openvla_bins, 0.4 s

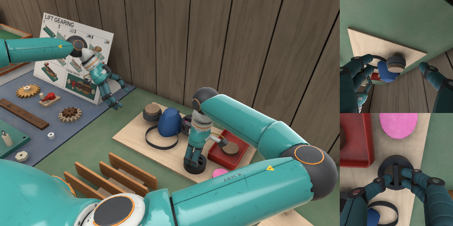R 82 143 833, -6 75 66, -47 57 -68, 16, tips 0 -17 145, 12 16 146, -12 16 147. L -181 -61 981, 57 70 43, 20 -62 76, 86, tips 0 52 146, 12 -51 147, -12 -51 146. Base. Camera 691, 2 -77 -64

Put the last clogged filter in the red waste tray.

128 112 115 128 128 128 90 128 114 128 128 142 128 128 142 128 128 128 128 128 128 128 175 128 128 128 128 128 128 128 128 128 128 128 128
